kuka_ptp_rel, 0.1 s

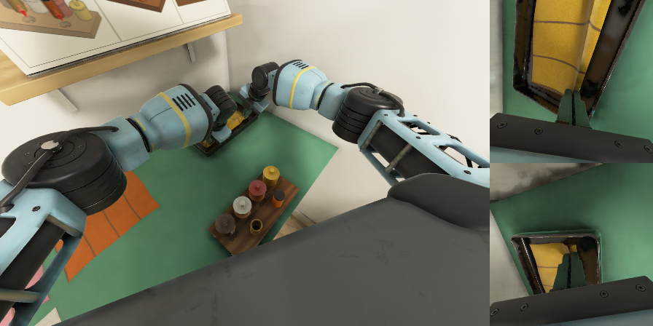R joints 108 23 -83 46 84 -60 78, 747 -215 31, 35 21 -91, -75 -52 -41, 2. L joints 114 -10 -101 49 68 -80 6, 643 -38 35, 35 21 -91, -77 -49 -41, 2. Torso joints 370. Base. Head -19 54. Camera 196 -24 482, 55 -19 -81, -32 -95 0

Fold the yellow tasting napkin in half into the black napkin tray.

R: PTP_REL {A1 -0.03, A2 -0.14, A3 -0.05, A4 -0.32, A5 0.06, A6 -0.40, A7 -0.17}
R: GRIP(3.0)
L: PTP_REL {A1 -0.19, A2 -0.03, A3 0.25, A4 -0.30, A5 0.31, A6 0.01, A7 -0.35}
L: GRIP(3.0)
